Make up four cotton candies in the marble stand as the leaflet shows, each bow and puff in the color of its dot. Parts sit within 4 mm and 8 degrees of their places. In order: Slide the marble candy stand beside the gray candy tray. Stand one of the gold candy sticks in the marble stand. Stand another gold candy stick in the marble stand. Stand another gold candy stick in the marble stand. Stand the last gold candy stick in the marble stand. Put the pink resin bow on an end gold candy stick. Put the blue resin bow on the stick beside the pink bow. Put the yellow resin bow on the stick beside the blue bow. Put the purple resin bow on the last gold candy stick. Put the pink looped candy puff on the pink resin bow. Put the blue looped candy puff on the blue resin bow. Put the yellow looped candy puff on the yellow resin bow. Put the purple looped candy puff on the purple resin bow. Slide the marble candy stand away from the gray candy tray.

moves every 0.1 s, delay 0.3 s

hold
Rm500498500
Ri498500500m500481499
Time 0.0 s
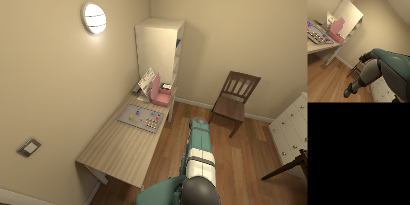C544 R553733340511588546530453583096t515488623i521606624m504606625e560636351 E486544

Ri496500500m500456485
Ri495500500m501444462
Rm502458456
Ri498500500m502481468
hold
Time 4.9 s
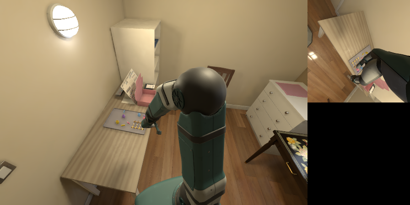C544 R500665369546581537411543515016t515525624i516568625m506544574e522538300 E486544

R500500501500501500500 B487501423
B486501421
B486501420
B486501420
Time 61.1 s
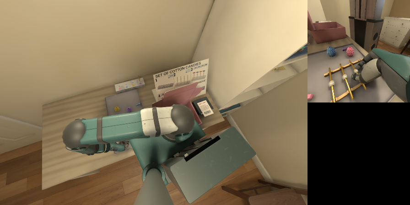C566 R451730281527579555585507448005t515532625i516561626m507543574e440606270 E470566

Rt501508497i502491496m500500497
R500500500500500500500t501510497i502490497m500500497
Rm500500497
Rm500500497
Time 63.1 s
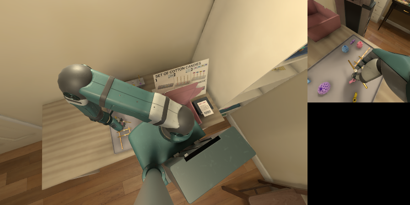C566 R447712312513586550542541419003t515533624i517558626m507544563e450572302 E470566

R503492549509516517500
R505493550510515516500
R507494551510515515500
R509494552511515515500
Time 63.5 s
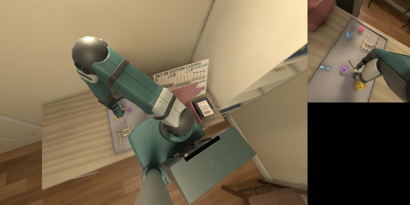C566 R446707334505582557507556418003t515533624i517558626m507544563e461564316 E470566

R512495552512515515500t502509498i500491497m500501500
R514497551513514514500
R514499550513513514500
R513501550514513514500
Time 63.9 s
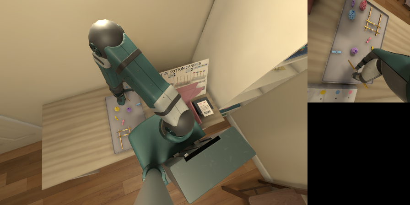C566 R448704357501573568474566429003t515533624i517558626m507544563e470561328 E470566

R511504549515512514500
R509507546515511514500
R506511538513509512500
R503514528510506509500
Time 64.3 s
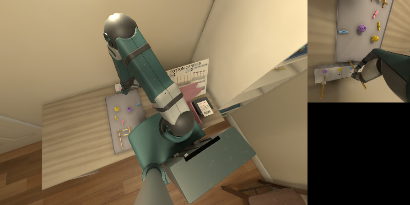C566 R453703380503559580447569451003t516533625i516558626m507545563e477564338 E470566

R501515516506503505500
R499514505
R499509499
hold
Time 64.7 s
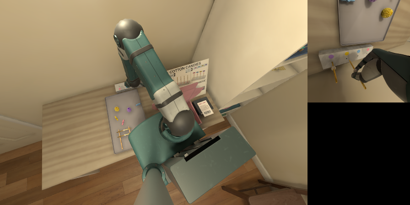C566 R456706397505544589429565472003t516533625i516558626m507545563e480575347 E470566

hold
R500500500
hold
R499502501499499499500
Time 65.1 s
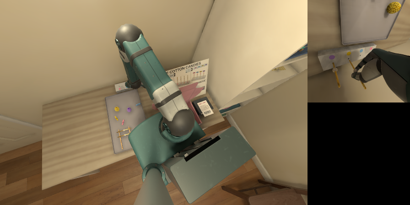C566 R456710398505543590428564474003t516533625i516558626m507545563e479579349 E470566

R498503501498499498500
R498504501498499498500
R498503502499499498500
R499503502
R499503501499500499500
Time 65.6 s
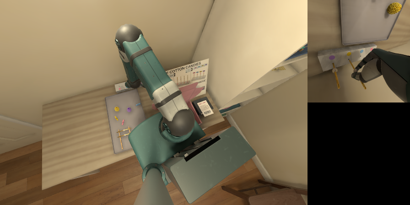C566 R455711399505544590430565472003t516533625i516558626m507545563e479579349 E470566

hold
hold
hold
R499501501
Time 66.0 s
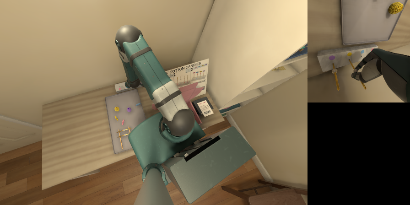C566 R455712399505545589431566471003t516533625i516558626m507545563e478580349 E470566

Rt500509497
R499502501
R499502501
R499502501
R499502501
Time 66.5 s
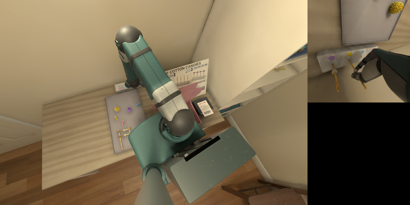C566 R455713399505545589431566470003t516533625i516558626m507545563e478581349 E470566

hold
R500501500
hold
hold
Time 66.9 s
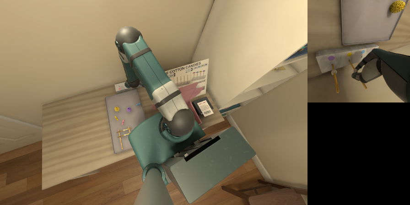C566 R454714400505545589431566470003t515533624i516558626m507545563e478582350 E470566

hold
hold
hold
hold
R500501500
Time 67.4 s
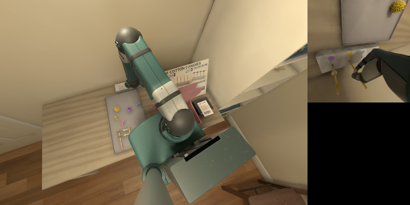C566 R454714400505545589431566470003t515533624i516558626m507545563e478582350 E470566

hold
R500501500
R500501500
hold
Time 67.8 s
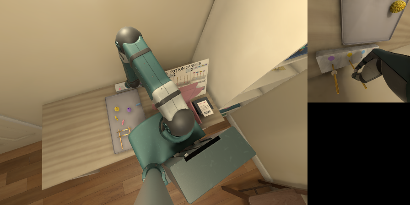C566 R454714400505545589431566470003t515533624i516558626m507545563e478582350 E470566

hold
R500502500
R500505500
R500506499
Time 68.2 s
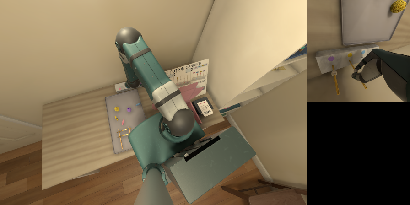C566 R454714400505545589431566470003t515533624i516558626m507545563e478582350 E470566

R500506499
R501506500
R501506500
R500504500
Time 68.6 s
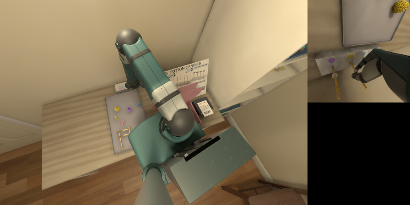C566 R454717400505545589431566470003t515533624i516558626m507545563e478584350 E470566

hold
hold
Rt500507499i501493498
Rt500502499i500498499
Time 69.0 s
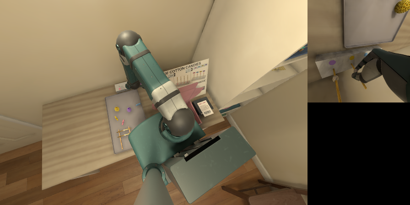C566 R454719400505545589431566470003t515533624i516558626m507545563e477586351 E470566

Rt500499500i500501500
Rt500497500i500503500
Rt500495500i499505500
Rt500491500i499510499m500498503
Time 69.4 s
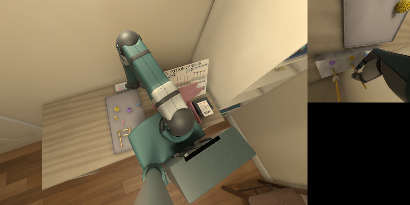C566 R454719400505545589431566470004t515533625i516559626m507545563e477586351 E470566

Rt500495500i499507500m500499503
Rt500498500i500504500m500499507
Rt500501500m500500504
hold
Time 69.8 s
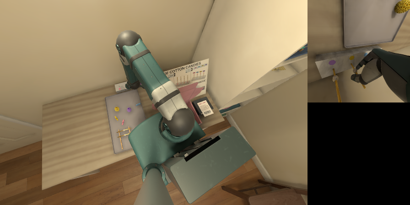C566 R454719400505545589431566470014t515526625i515566626m507544564e477586351 E470566

Rm499500502
hold
Rm500500502
R501500498m500500502
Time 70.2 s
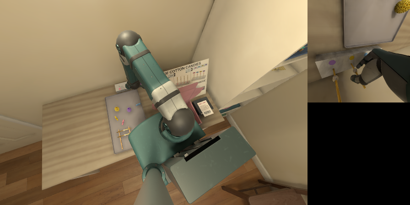C566 R454719400505545589431566470015t515526625i515568626m507544569e477586351 E470566

R503499492m500500502
R506497484500499499500m500500502
R506495473497496496500m500500502
R503494462493492492500m500500502
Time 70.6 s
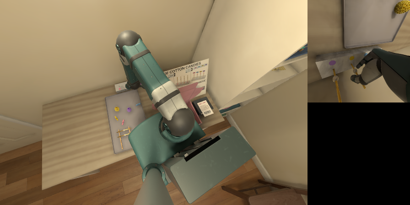C566 R455719399505545589431566470015t515526625i515568626m506543571e477586351 E470566

R500492454489489488500
R497492449486487485500
R494492448485486484500
R490493448485485484500
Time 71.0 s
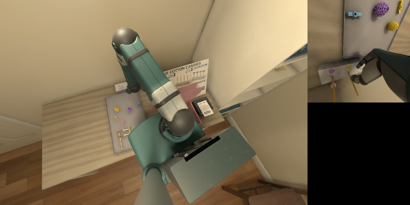C566 R456717388502549587437568463015t515526625i515568626m506543573e475581348 E470566

R486493449486484484500
R484494448487484485500
R483495448488485485500
R482496447489485484500
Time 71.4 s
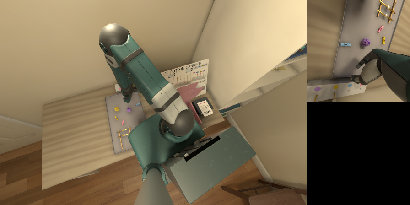C566 R453714363498568573468569435015t515526625i515568626m506543574e470571337 E470566

R482497446490484483500
R483497446491484483500
R486498447492484483500
R489499448493483482500
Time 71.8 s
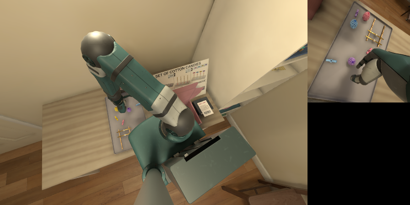C566 R447712339499580560500560420015t515526625i515568626m506543574e462567323 E470566

R492501449494482481500
R494502449495481481500
R498503451495480481500
R501505455495479480500
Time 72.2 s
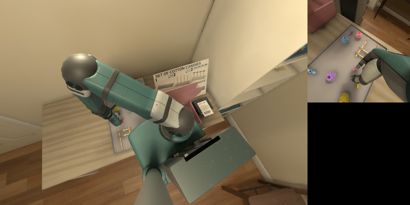C566 R441711315507585552535547419015t515526625i515568626m506543574e453570305 E470566

R504507461494478479500
R505510466493478480500
R506513475493482482500
R506516485494487486500
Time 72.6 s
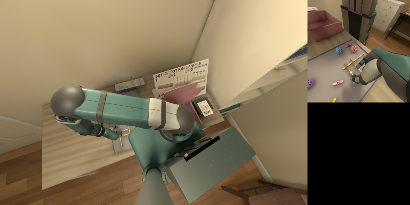C566 R441713296515585551566529431015t515526625i515568626m506543574e445579286 E470566

R506516497496494492500
R505515505
R503509506499501500500
hold
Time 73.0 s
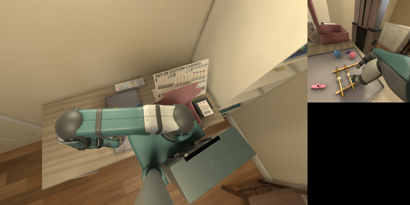C566 R445719284525584548587501451015t515526625i515568626m506543574e441594275 E470566

hold
hold
R504504505499501501500
R507509509497501502500
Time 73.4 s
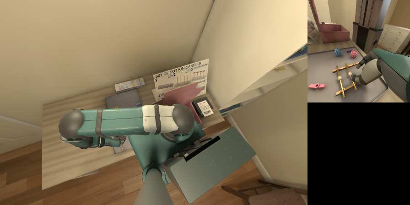C566 R446722285527584547587500451015t515526625i515568626m506543574e440598276 E470566

R507513510497501502500
R505515509498502501500
R504514506
R502511503
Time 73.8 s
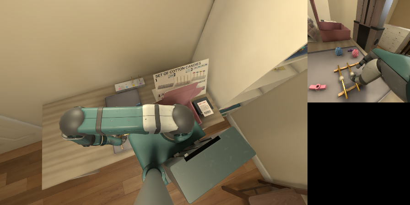C566 R447725288526586544587500450015t515526625i515568626m506543574e440599278 E470566

R501506501
hold
hold
hold
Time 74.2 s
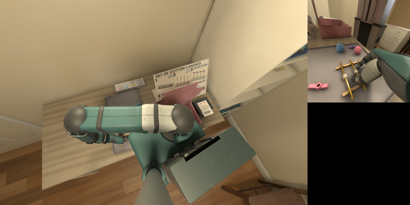C566 R449730290526587543586500448015t515526625i515568626m506543574e439603281 E470566

R499499500
R498499499
R499499499
hold
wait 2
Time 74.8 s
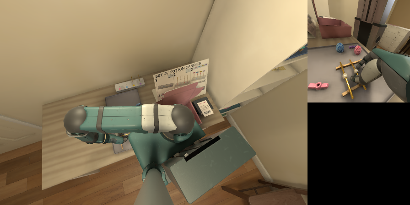C566 R449730290526587543586500448015t515526625i515568626m506543574e439603281 E470566

Rt500506500i500493500
hold
Ri501493500
Rt500505500i501493500
Rt500505500i501493500
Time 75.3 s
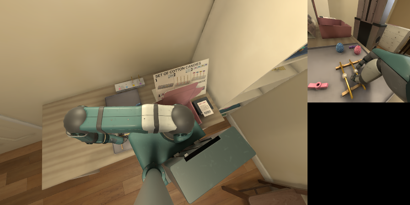C566 R448730290526587543586500449011t515529625i515565626m506543574e439603280 E470566

Rt500501499i500496499
Rt500504498i501494497m500500499
Rt500508497i501491496m500500497
hold
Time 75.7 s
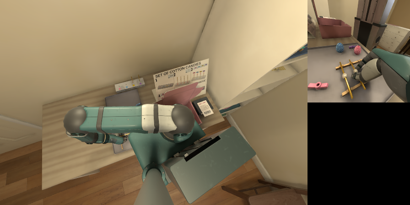C566 R448730290526587543586500449004t515533625i516559627m506543574e439603280 E470566

Ri501493498m500500497
Rt501508498m500500497
Rm500500497
hold
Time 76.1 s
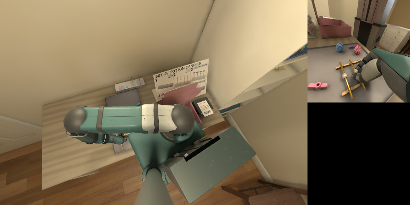C566 R448730290526587543586500449003t515532624i516558625m506543572e439603280 E470566

R500496500m500500497
R500490500
R500484504501502502500
R499480509503506506500m500500497
R498479518505512510500
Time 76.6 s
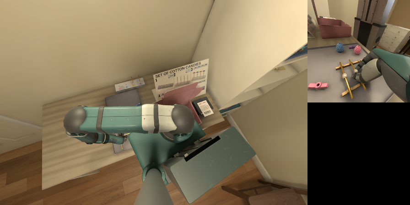C566 R448729290526587543586500449003t515533624i516558625m506544568e439603280 E470566

R496479527507518515500
R494480535508521519500m500501498
R493482539507521520500
R492483542507520520500
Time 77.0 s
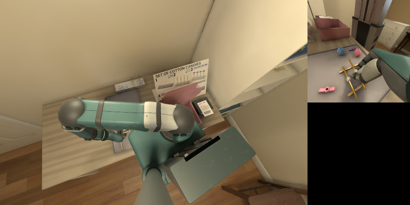C566 R448723292523587544582507443003t515533624i516558625m507544565e441592285 E470566

R491485544507519521500
R492487546508518521500
R494488548508517520500
R495489550509516519500
